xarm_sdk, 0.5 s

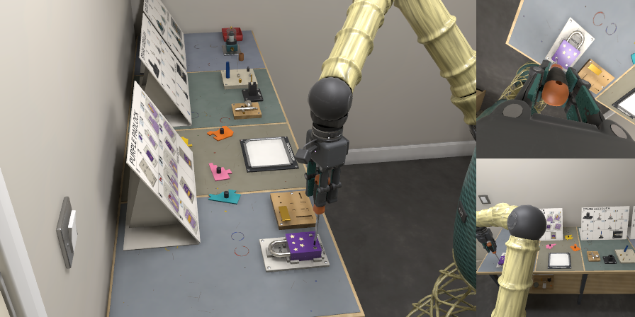R 573 130 204, 0 2 -100, 48 -88 -2, 31. Base. Camera 679 1081 930, 7 -83 -56, -100 -8 -1
arm.set_servo_cartesian([573.1, 129.5, 203.7, -178.8, -0.3, 28.7])
arm.set_gripper_position(232)
base.move(0.0, 0.0, 0.0)

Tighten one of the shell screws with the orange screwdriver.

arm.set_servo_cartesian([574.4, 128.4, 204.9, -178.9, -0.6, 94.8])
arm.set_gripper_position(159)
base.move(0.1, 0.0, 0.0)
